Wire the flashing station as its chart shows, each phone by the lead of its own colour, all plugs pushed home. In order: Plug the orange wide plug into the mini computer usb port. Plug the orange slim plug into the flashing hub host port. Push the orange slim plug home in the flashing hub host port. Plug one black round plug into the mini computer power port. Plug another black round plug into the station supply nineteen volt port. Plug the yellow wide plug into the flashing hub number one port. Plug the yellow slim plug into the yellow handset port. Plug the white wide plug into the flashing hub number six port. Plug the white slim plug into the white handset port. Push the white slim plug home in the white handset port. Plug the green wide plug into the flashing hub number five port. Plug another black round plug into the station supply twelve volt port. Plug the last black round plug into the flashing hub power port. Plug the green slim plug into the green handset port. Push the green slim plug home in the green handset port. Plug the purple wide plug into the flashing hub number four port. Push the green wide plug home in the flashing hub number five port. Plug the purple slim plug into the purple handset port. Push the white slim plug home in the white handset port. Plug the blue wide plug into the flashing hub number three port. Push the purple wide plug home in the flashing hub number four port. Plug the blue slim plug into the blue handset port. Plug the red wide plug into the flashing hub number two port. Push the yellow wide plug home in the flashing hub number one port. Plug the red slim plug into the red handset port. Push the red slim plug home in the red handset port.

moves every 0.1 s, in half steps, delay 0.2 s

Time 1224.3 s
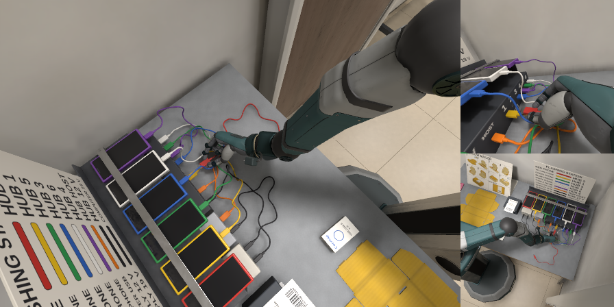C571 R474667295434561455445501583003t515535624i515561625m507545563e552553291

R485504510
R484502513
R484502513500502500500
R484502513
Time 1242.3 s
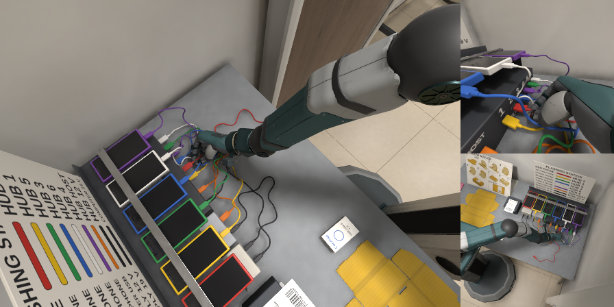C571 R464671297445572458439500579000t516538624i517554625m506544568e552557292

hold
Rt501505499i501495498
Rt502506499i501493498m500501498
Rt502506498
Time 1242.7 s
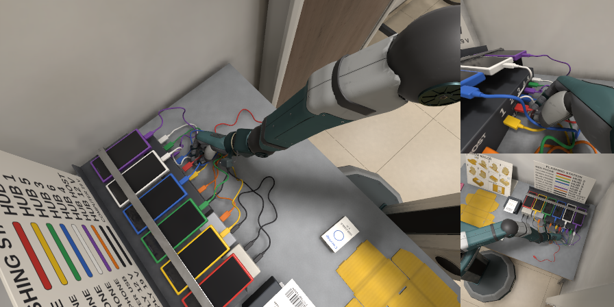C571 R463671297445572457438500579000t514539623i516555625m506544566e552558291

Rt502506498i501492497m500501497
Rt502505499i501493498
Rt502504499i501495498m500500499
Rt502503500i501496499m500499501
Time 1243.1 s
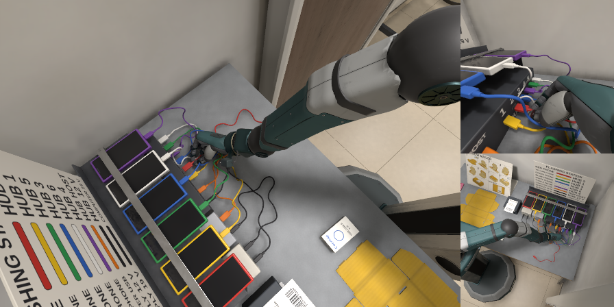C571 R463671297445572457438500579000t514539623i516555625m506545565e552558291

Rt502502500i501496499m500499502
Rt501501500i500497499m500499503
R495500496i500498500m500499503
R494500494501498502500t501501500m500500504
R493498492m500500504
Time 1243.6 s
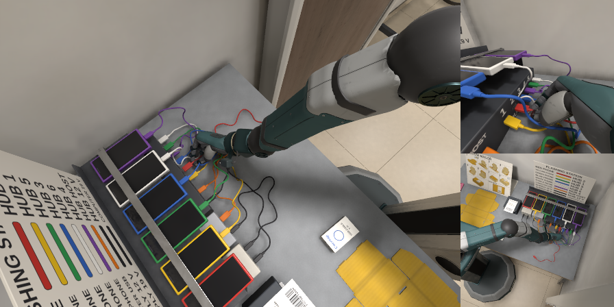C571 R463671297445572457438500579000t514539624i516555625m507544566e552558291

R493498492
R493498492m500500503
R493498492500498500500
R492498490
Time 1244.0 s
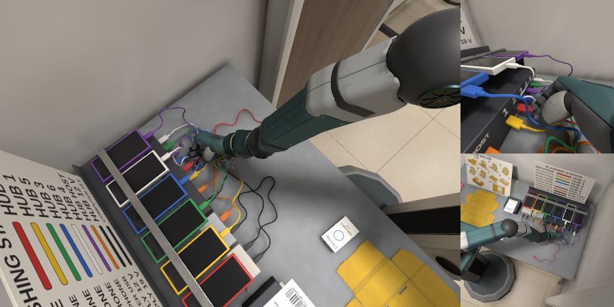C571 R462671296445572457438499578000t514538624i516556626m507544570e552558291

Rm500500501
hold
hold
Rm500500501
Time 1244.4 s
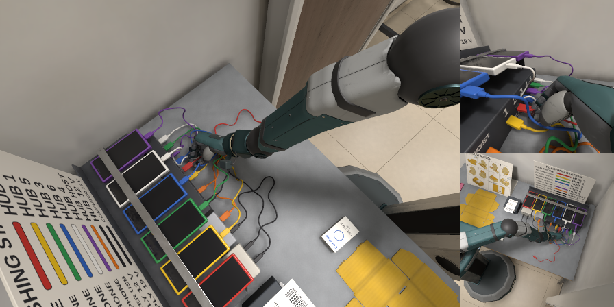C571 R462671296446572457438499578000t514539624i516556626m507544572e552558291

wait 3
R492500490
R492500489
R488500486
R488498486
R487498484500498500500
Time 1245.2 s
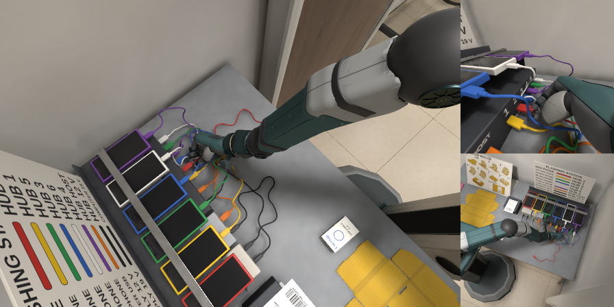C571 R462671296446572457437499578000t514539624i516556626m507544573e552558291

R490500485500498500500
R490498485
R487498484
R487500484501498502500
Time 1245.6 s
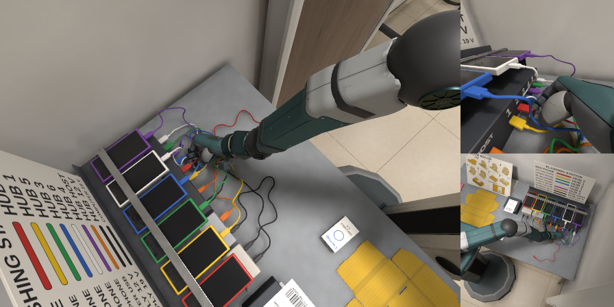C571 R462671295446572457437500578000t514539624i516556626m507544573e552558290

hold
hold
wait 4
R490498490
R492498493
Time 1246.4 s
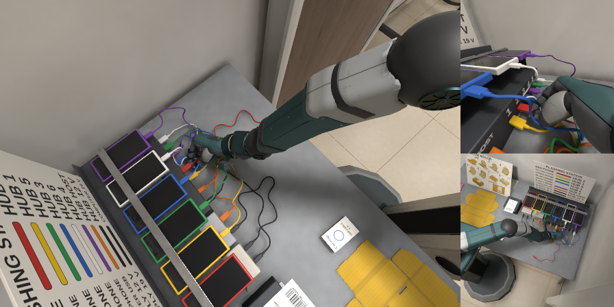C571 R461671295446572457437500578000t514539624i516557626m507544573e552558290

R495500496
R496500497498500501500
hold
R497500495
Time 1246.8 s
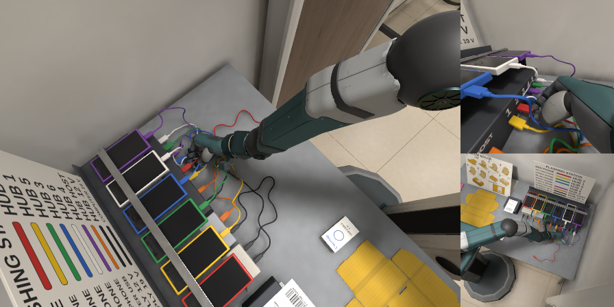C571 R462671295446572457437499578000t514539624i516556626m507544573e552558290

R498500496
hold
Rt501501500
Rt501499500i500500499
Rt501496500i500503500m500500501
R497500495t501494500i499506500
Rt501494500i499506500m500500501
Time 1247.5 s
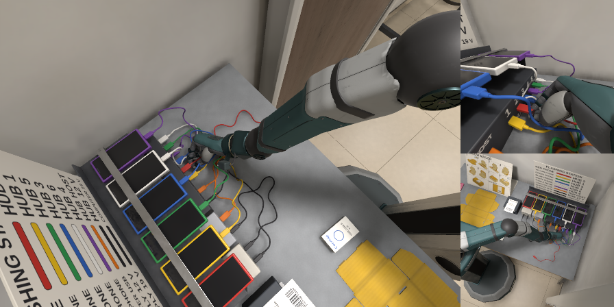C571 R462671295446572457437499578000t514538625i516556626m507544573e552558290

Rt501495500i499506500
Rt500498500i499505500
Ri500503500
hold
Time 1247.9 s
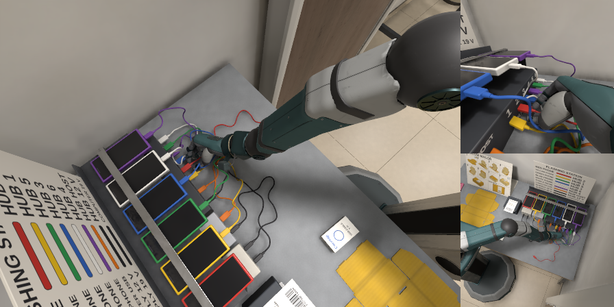C571 R461671295446572457437499578005t515532624i515561625m507544574e552558290

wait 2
R505496504500500500500i499500500
R508494507
R511490508500502500500i500499500
R510488506
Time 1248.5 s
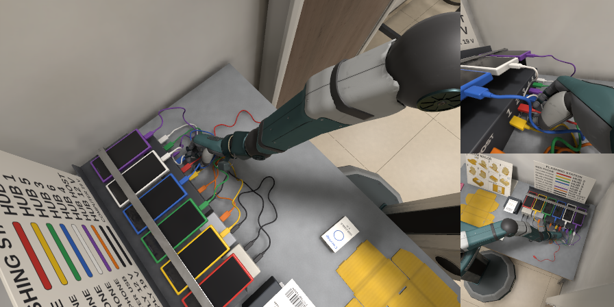C571 R461671295446572457437499578007t515531624i515563625m507544574e552558290

R511484503i500499500
R512486500
R514490492
R515496485500498500500
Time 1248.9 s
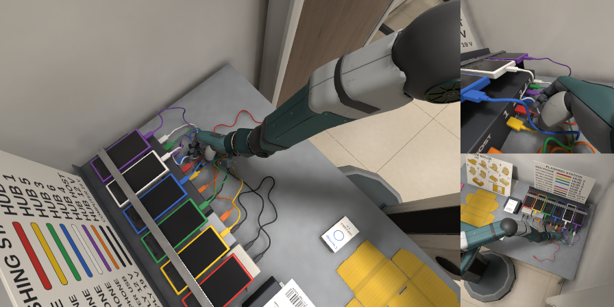C571 R464668296445572457438499578007t515531624i515562625m507544574e552555291

R518500479500496500500
R515500478
R514502481500496500500
R510504485
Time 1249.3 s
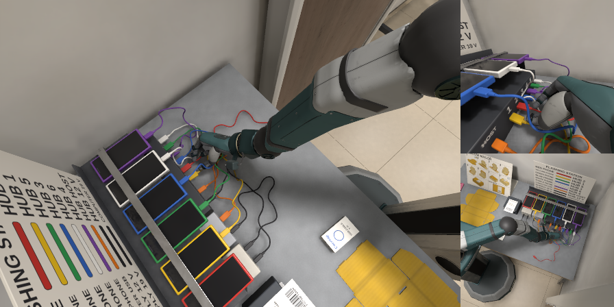C571 R466667294446572457437499578007t515531624i515562625m507544574e552552290

R506510490
R503512494
R501508497
Rt500501500
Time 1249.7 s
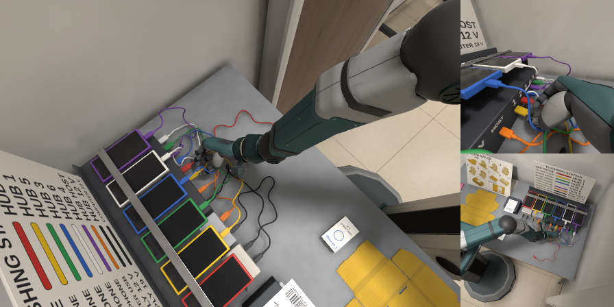C571 R469668290446572456436499577007t515531624i515562625m507544574e552552289

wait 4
Rt500499500
hold
hold
R501504502
R499510503
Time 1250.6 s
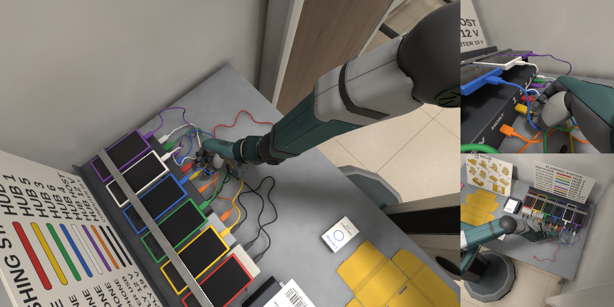C571 R469669290446572456436499577006t515532624i515562625m507544574e552553288

R498512501
R498510501
hold
hold
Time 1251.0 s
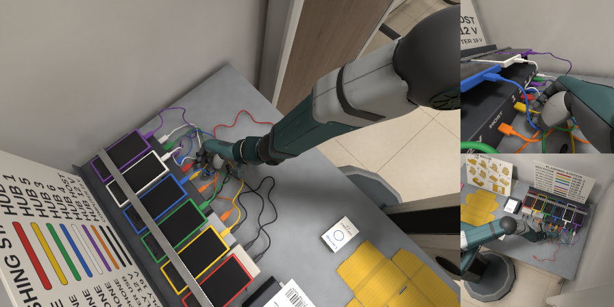C571 R469671290446572456436499577006t515532624i515562625m507544574e552555289

hold
Rt500505500i501495500
hold
Ri501495500
Rt500504499i501495499
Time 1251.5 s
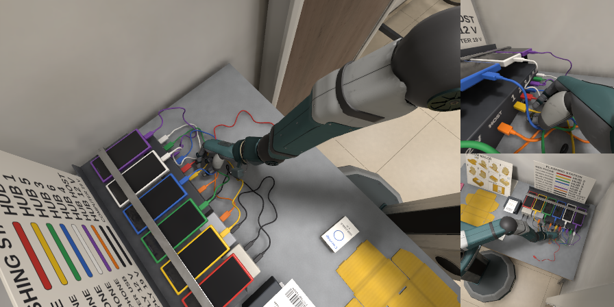C571 R469671290446572456436499577003t516534624i516560626m507544574e552555289

Rt499500500i500499500
Rt500506498i501494498m500500499
Rt499499500i499501500m500500501
Rt500503499i500497499m499500500
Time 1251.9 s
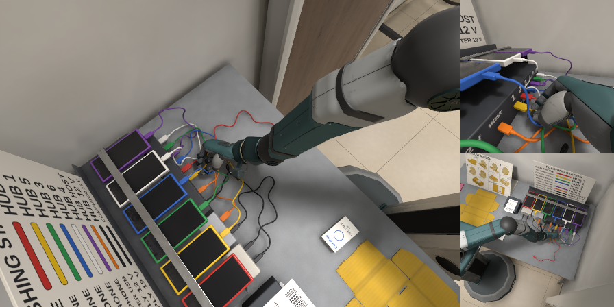C571 R469671290446572456436499577000t516537624i517556625m507544574e552555289

Rt500507498i501493498m500500497
Rt501511496i502489496
hold
Rt500507498i501493498m500500497
R499500498t499501500i500498500m500500497
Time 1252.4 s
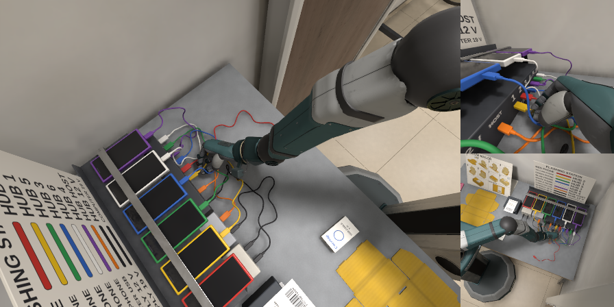C571 R469671290446572456436499577000t516540623i517554625m506544572e552555289

R495500498t499500500i500499500m500500497
R492500498t499502500m500500497
R491498496i500498499m500500499
R491498496
R490496494500498500500t501501500i500498500m500500501
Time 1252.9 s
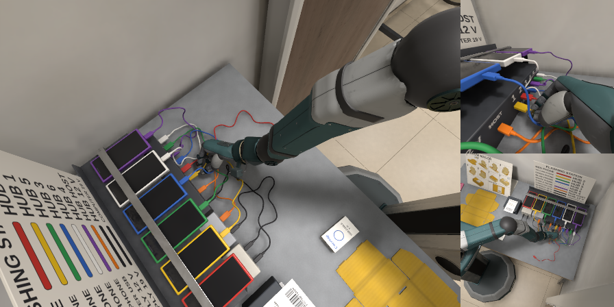C571 R468672290447572456436499577000t515539624i516554625m506544568e552556289

Ri500499500m500500502
Rm500500503
hold
Rm500500502
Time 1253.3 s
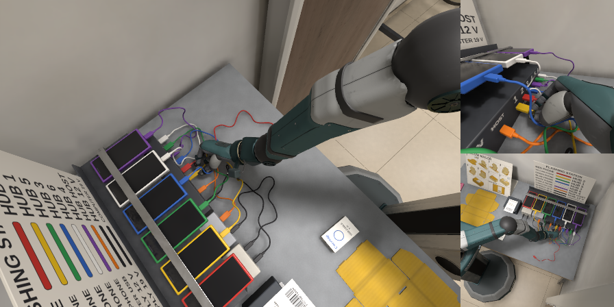C571 R467671290447572455435500576000t513538624i516555626m507544568e552555288

Rm500500502
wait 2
R495500496
R493500495t501501500m500500501
R492498493
R491498491501498502500
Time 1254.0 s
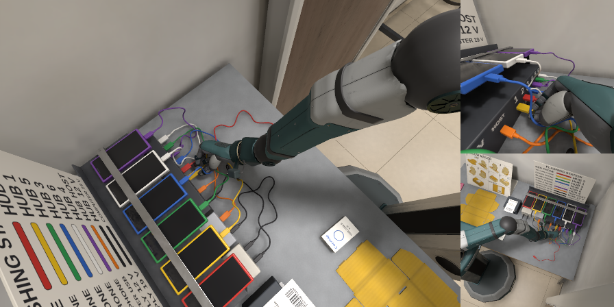C571 R467671289447572455435500576000t514538624i516556626m507544572e551556288

R490498490
R490498490
R489498488
R486498487500498500500
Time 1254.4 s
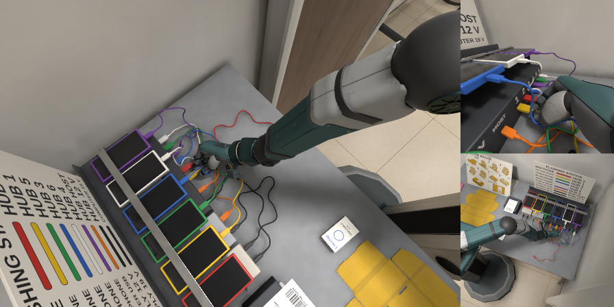C571 R466671289447572455435499576000t514538624i516556626m506544572e551556288

R486498487
R487498484
R487498484
hold
hold
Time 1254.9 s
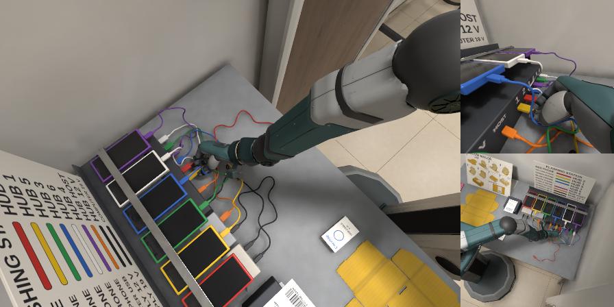C571 R466671289448573455435500576000t514538624i516556626m506544572e551556288

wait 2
R489498488
R492500493
R495500496499500503500
R496500497
R496500497
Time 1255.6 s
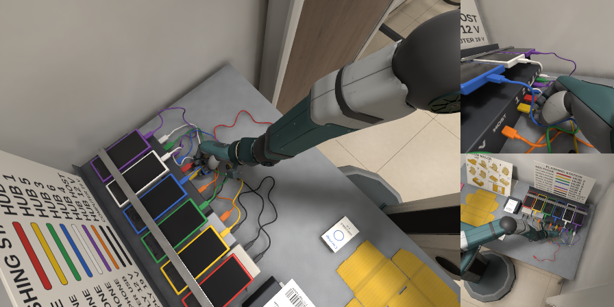C571 R466671289448573455435500576000t514538624i516556626m506544572e551556288

hold
R498500496
hold
R496500497500500500500
Rt501499500i500500499m500500501
Rt501497500i500503500
R497500495t501495500i499506500m500500502
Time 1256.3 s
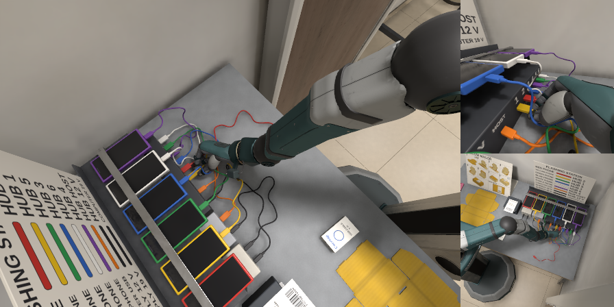C571 R466671289447572455435500576000t514538625i516555626m506544572e551556288

Rt501495500
Rt501495500i499506501
hold
Rt500499500i500502500
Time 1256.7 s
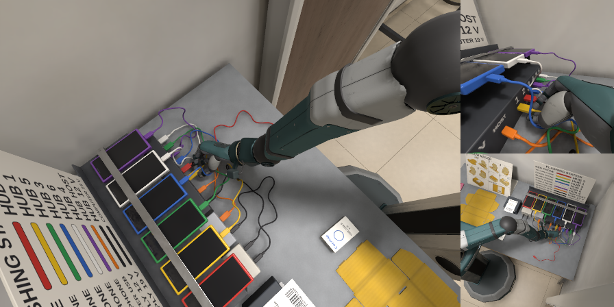C571 R466671289447572455435500576004t515533625i516560625m507544574e551556288

hold
Rt500501500i500500499
hold
Ri500499500
hold
R501498502
R505496504
R508492507
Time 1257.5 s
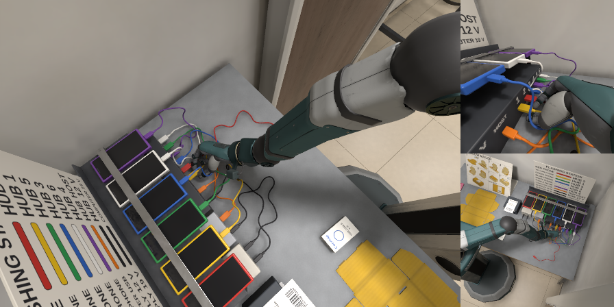C571 R466671289447572455435500576005t515532624i515562625m507544575e551556288

R512488509500502500500
R511484512
R510482515500502500500
R511480517500502500500t500497500i500503500
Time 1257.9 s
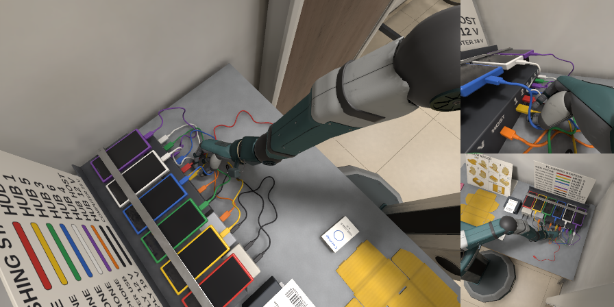C571 R467670290447572456436500577005t515533624i516561625m507544575e552554288

R516472521500504500500
R522466527500506500500
R526464531500506500500
R528462535500506500500
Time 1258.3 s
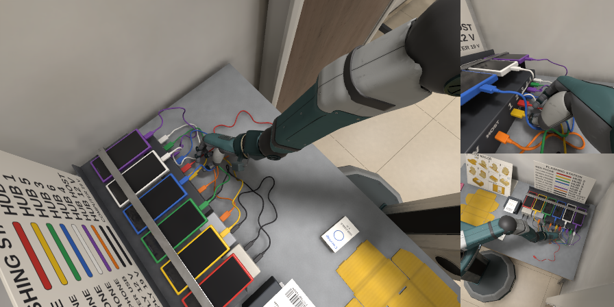C571 R470665294446572457437499578007t515531624i516563625m507544575e553549290

R527460537500508500500
R526460536500508500500
R529460536500508500500
R527462533500506500500
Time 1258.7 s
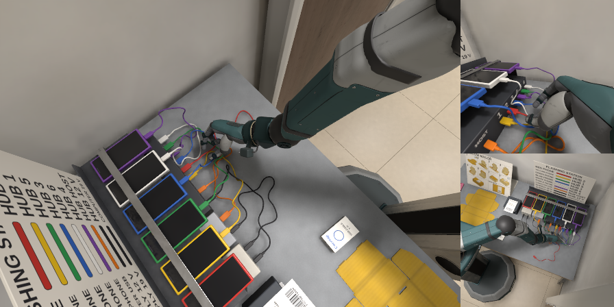C571 R475658300444572459441499580009t515530624i516564625m507544575e555540294

R517476523500504500500
hold
hold
hold
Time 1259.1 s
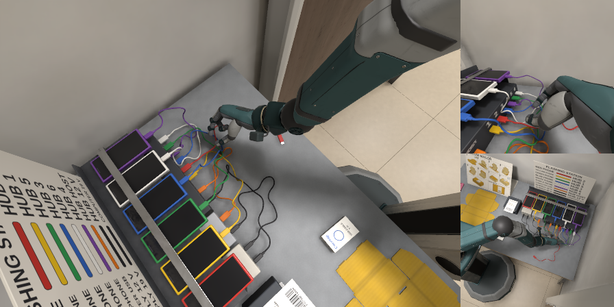C571 R480650307442572462445499583009t515530624i516564625m507544575e558532297

hold
hold
hold
Rt500498500i499503501
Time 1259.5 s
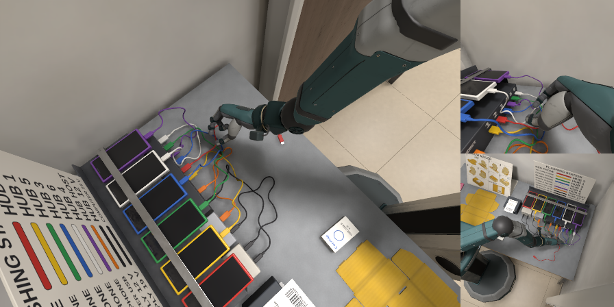C571 R480650307442572462445499583009t515530624i516564625m507544575e558532297

Rt500490502i499513502
Rt500476502i499527502
Rt500465500i500533499
Rt500467497i501529496
Ri501517496
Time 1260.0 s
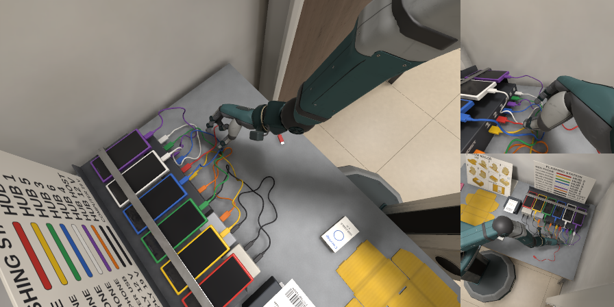C571 R480650307442572462445499583024t515521626i515576628m507544575e558532297

hold
hold
hold
hold
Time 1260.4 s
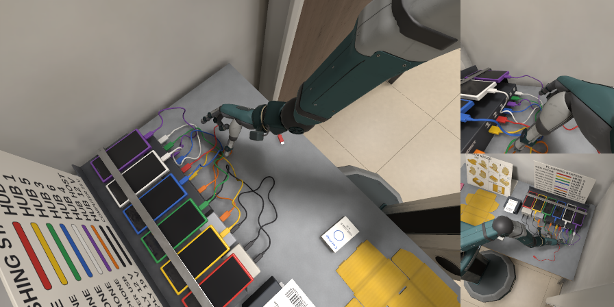C571 R480650307442572462445499583071t515488623i515605624m507544575e558532297

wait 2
R519476506515490494500t500514502i500485502
R539456508532480487500t500516501i500483498
R552452512541472484500t500514499i500484496
R557466512547468481500t500509494i500488486
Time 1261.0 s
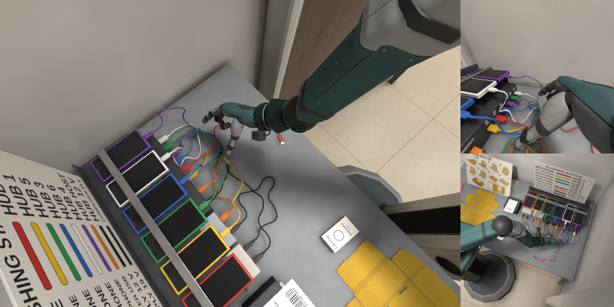C571 R483648308445576465441495581062t515494624i515598625m507544575e559530297

R558480514548466478500t500510488i500489485
R558490514548466478500t501511484i501490488
R562494516546466479500t501510487i502490494
R572498522545466478500t501512492i501491498
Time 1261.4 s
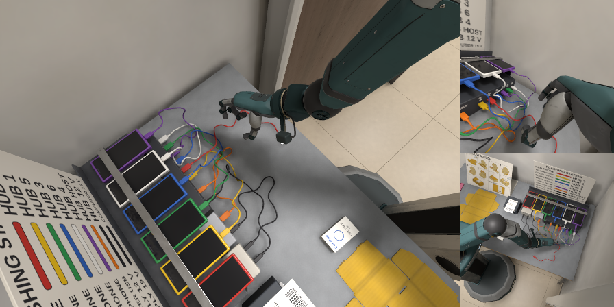C571 R495642311463591482423481561036t516510617i516578611m507544575e565518298

R588500536546468475500t501510497i501495500
R601502547547470474500t501511499i500495500
R605512550546470475500t500505500i500500501
R597532543545468473500t499497500i500498499m500500499
